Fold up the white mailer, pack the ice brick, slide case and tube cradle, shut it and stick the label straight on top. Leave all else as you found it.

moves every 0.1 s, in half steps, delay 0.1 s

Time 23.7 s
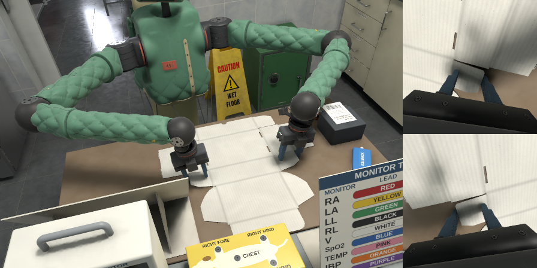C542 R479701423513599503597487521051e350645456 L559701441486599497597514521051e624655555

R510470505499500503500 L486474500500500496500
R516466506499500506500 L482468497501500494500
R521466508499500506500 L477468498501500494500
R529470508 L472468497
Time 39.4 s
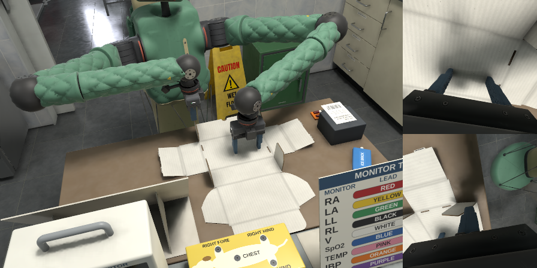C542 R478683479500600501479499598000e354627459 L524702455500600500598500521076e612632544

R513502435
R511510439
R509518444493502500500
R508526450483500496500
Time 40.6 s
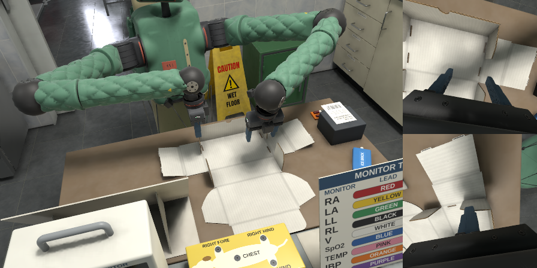C542 R482685458502600492480509598000e355629458 L537683449494595529598500520076e607628540

Re505502497 L558490434551500510500e396486408
L536520460539500506500e404492421
L519550485528500503500e419496436
L508564497521500503500e433506448
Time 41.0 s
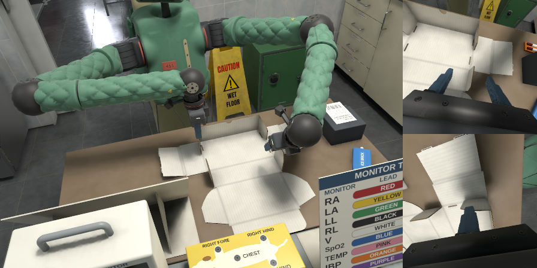C542 R482685457502600492480509598000e355628458 L549682435487578561598501521076e590624524

L504552502513500501500e455518460
L501526502
hold
hold
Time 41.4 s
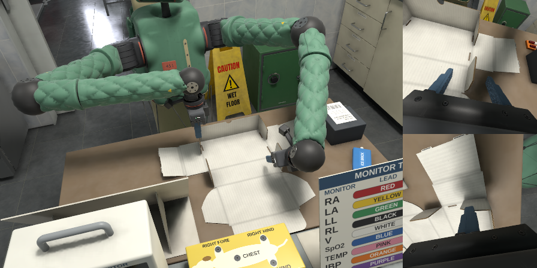C542 R482685457502600491480509598000e355628458 L550692435485571569598500521076e582623519

hold
L497500502500500500460
L494500502500498500460
L496498500500498500460
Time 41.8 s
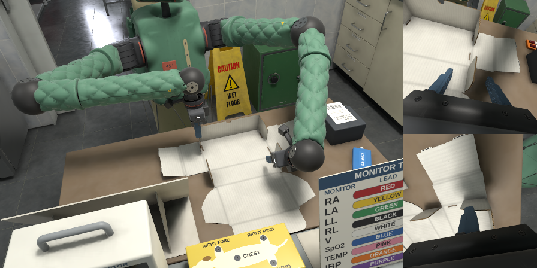C542 R482685457502600491480509598000e355628458 L549692435485571569598500521076e582623519

L498498501500500500460
L499498503500500500463
hold
hold
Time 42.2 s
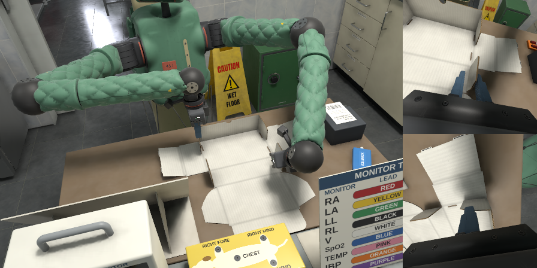C542 R482685457502600491480509598000e355628458 L548693434485571569598500521012e582623518

L500496504496500500500
L499490510475500495500
L497484518450500489500e543446556
L497482528434500485500e564434585
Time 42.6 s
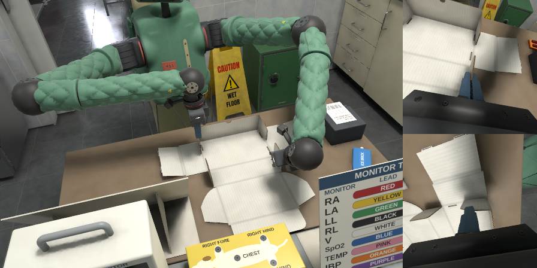C542 R482685457502600492480509598000e355628458 L548692435486575565598500522002e584620521

L497482535426500485500e586458601
L495486537421502484500e591472613
R502506503 L495490537421502484500e577470612
L494498539421500484500e564470607
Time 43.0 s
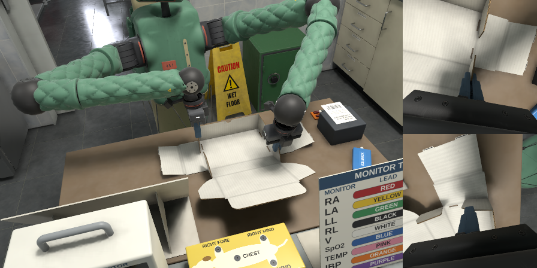C542 R482685457502600492480509598000e355628458 L547689442498599513598499522002e604605550

L494506539424500485500e553478597
L493514538429502486500e542488580
L493520533439502487500
L492524531457500492500e532526532
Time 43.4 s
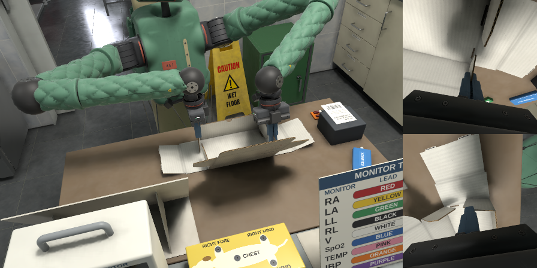C542 R482685458502600492480509598000e355628458 L546688449508593464598499522002e612600566

L493528530473500496500e537554514
L496530524490500499500e529554498
L497528518
L498524511
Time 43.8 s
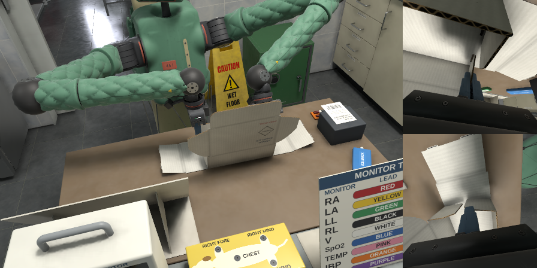C542 R482685458502600492480509598000e355628458 L544691454513579440598500521002e620607574

hold
hold
L501514502
R499502503500500500540
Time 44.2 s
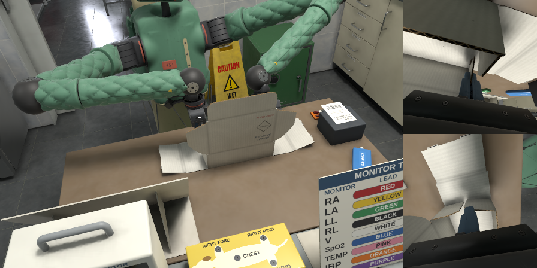C542 R482685458502600491480509598000e355628458 L544692455513579441598500522002e620607574

R502502492500500500540
R505500478500502500540
R505500475500504500540
R504502481500502500521
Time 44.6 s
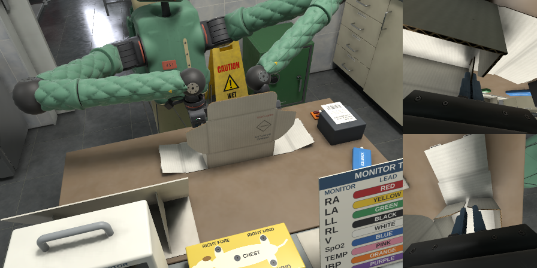C542 R482685455502600492480509598025e356629458 L544692456513579441598500522002e620607574

R506506491506500501500
R509508496514500503500
R514510500514500503500
R515514502
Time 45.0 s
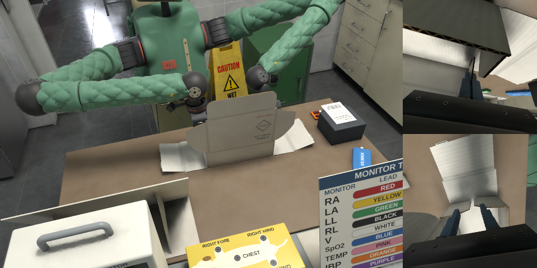C542 R484685453501600497481503598046e358630457 L544692456513579441598500521002e620607574

R514520503
R507528503
R501530502
R498530501503500501500
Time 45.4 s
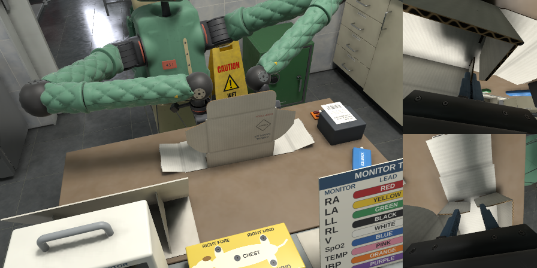C542 R487685453500600499481501598045e361630456 L544692456513579441598500521002e620608574

hold
hold
L502506499506500501510
L500498504
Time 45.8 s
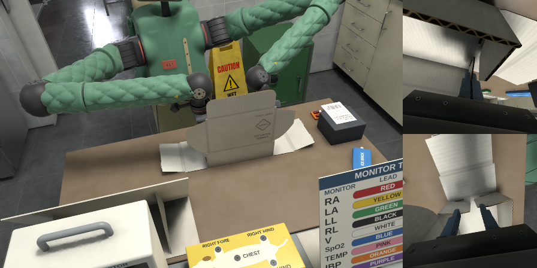C542 R487685453501600498481502598045e361631456 L544693456513580441598500521002e620608574

L498470515
R496528500 L499440529506500501500e497476528
L517434541514500503500
L542450547527502504500
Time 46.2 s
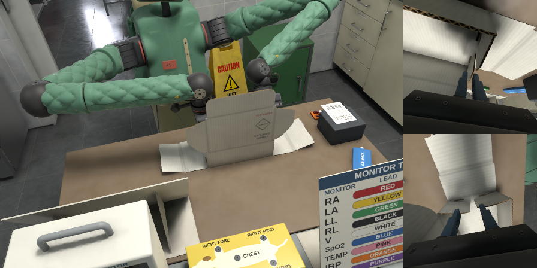C542 R487685453501600499481501598044e361631456 L545685460512581443598500521012e620605578

L576478549543504508500
L600502545551506510500e525524539
L611524533550504511500
L608536516543502511500
